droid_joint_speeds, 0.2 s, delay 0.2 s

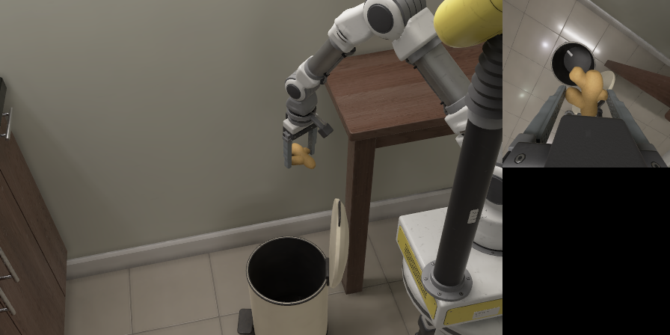R joints -34 45 2 102 -5 29 14, 440 293 763, 7 3 -100, 44 -90 0, 65. Torso joints 224. Camera -673 540 1864, 71 -8 -70, -18 -98 -7

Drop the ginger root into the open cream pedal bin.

[-0.25, 0.54, -0.07, -0.25, 0.02, -0.28, 0.20, 0.26, 0.000]
